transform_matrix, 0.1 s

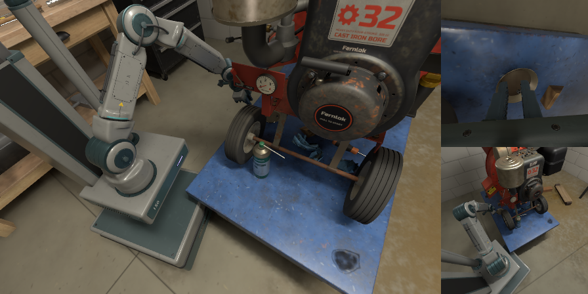R 372 523 124, 28 29 -91, 0 95 31, 17. Base. Camera 580 -220 775, -31 54 -78, 94 32 -15
matrix: -0.960 0.002 0.281 0.372 0.088 0.952 0.292 0.523 -0.267 0.305 -0.914 0.124; gripper: 0.017
base: 0.000 0.000 0.000

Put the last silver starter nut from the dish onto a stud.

matrix: -0.960 -0.089 0.267 0.407 -0.033 0.977 0.209 0.548 -0.279 0.192 -0.941 0.092
